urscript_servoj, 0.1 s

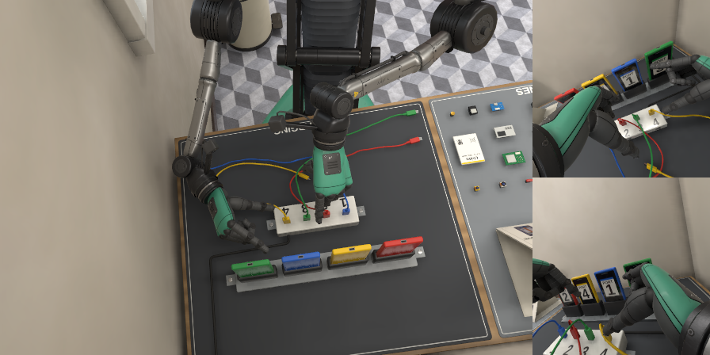R joints 20 3 10 51 100 -58 -56, 554 -109 116, 17 91 -37, 90 0 43, 70, tips 15 -13 123, 15 101 125, 6 43 74, -10 40 66, -21 39 59. L joints 26 12 -51 97 -3 -79 74, 479 -15 139, 6 -22 -97, -95 -30 1, 71, tips 15 12 123, 15 -104 124, 6 -44 74, -10 -40 66, -21 -39 60. Torso joints 390. Base. Camera 771 2 1021, -34 -13 -93, -10 99 -10
servoj([0.3459, 0.0517, 0.1683, 0.8987, 1.7410, -1.0177, -0.9797]) # right
rq_move(69) # right
set_thumb([0.015, -0.013, 0.123]) # right
set_index([0.015, 0.101, 0.125]) # right
set_middle([0.006, 0.043, 0.074]) # right
set_ring([-0.010, 0.040, 0.066]) # right
set_little([-0.021, 0.039, 0.059]) # right
servoj([0.4525, 0.2172, -0.8816, 1.6909, -0.0481, -1.3773, 1.2944]) # left
rq_move(67) # left
set_thumb([0.015, 0.012, 0.123]) # left
set_index([0.015, -0.104, 0.124]) # left
set_middle([0.006, -0.044, 0.074]) # left
set_ring([-0.010, -0.040, 0.066]) # left
set_little([-0.021, -0.039, 0.060]) # left
set_torso([0.390])
set_base([0.000, 0.000, 0.0000])

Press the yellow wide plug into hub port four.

rq_move(91) # right
set_thumb([0.015, -0.002, 0.124]) # right
set_index([0.015, 0.096, 0.125]) # right
set_little([-0.021, 0.040, 0.059]) # right
servoj([0.4475, 0.2231, -0.8849, 1.7023, -0.0536, -1.3866, 1.2941]) # left
rq_move(97) # left
set_thumb([0.015, 0.001, 0.125]) # left
set_index([0.015, -0.098, 0.125]) # left
set_little([-0.021, -0.040, 0.059]) # left
